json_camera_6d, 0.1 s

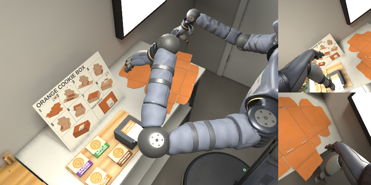R 248 -295 1546, 27 54 80, -96 9 26, 96, tips 15 -12 123, 21 106 124, 4 106 125, -13 107 122, -28 104 102. L 17 -82 1000, 2 63 78, 85 41 -35, 96, tips 15 12 123, 21 -106 124, 4 -106 125, -13 -107 122, -28 -104 102. Base. Camera 1962, -2 -63 -78
{"right": {"position": [0.248, -0.295, 1.546], "rotation": [-0.068, 0.834, -0.547, -0.962, 0.091, 0.259], "gripper": 0.096, "thumb": [0.015, -0.012, 0.123], "index": [0.021, 0.106, 0.124], "middle": [0.004, 0.106, 0.125], "ring": [-0.013, 0.107, 0.122], "little": [-0.028, 0.104, 0.102]}, "left": {"position": [0.017, -0.082, 1.000], "rotation": [0.534, -0.661, 0.527, 0.846, 0.406, -0.347], "gripper": 0.096, "thumb": [0.015, 0.012, 0.123], "index": [0.021, -0.106, 0.124], "middle": [0.004, -0.106, 0.125], "ring": [-0.013, -0.107, 0.122], "little": [-0.028, -0.104, 0.102]}, "base": [0.000, 0.000, 0.000]}

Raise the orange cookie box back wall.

{"right": {"position": [0.248, -0.295, 1.546], "rotation": [-0.068, 0.834, -0.547, -0.961, 0.091, 0.260], "gripper": 0.096, "thumb": [0.015, -0.012, 0.123], "index": [0.021, 0.106, 0.124], "middle": [0.004, 0.106, 0.125], "ring": [-0.013, 0.107, 0.122], "little": [-0.028, 0.104, 0.102]}, "left": {"position": [0.012, -0.081, 1.027], "rotation": [0.548, -0.645, 0.532, 0.836, 0.411, -0.364], "gripper": 0.096, "thumb": [0.015, 0.012, 0.123], "index": [0.021, -0.106, 0.124], "middle": [0.004, -0.106, 0.125], "ring": [-0.013, -0.107, 0.122], "little": [-0.028, -0.104, 0.102]}, "base": [0.000, 0.000, 0.000]}
